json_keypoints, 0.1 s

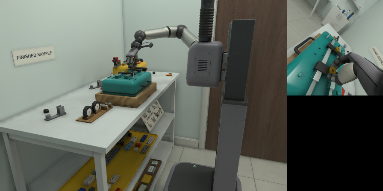R 466 -66 925, -1 -1 -100, 24 97 -1, 17, tips 11 24 104, 20 53 105, 4 54 105, -9 36 46. Base. Camera -39 1100 1153, 34 -89 -31, -94 -35 -1
{"arm": {"points": [466.5, -65.1, 1044.6, 461.4, -84.2, 924.9, 470.2, -48.3, 924.5], "thumb": [11.3, 24.3, 103.7], "index": [19.8, 53.3, 104.9], "middle": [4.4, 54.4, 104.6], "ring": [-8.8, 36.2, 46.5]}, "base": [0.0, 0.0, 0.000]}

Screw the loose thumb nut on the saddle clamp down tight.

{"arm": {"points": [465.7, -65.9, 1045.1, 457.6, -74.2, 925.1, 473.5, -58.4, 925.1], "thumb": [16.1, 48.3, 94.7], "index": [17.8, 42.1, 100.8], "middle": [4.5, 43.2, 99.7], "ring": [-8.7, 35.8, 47.1]}}
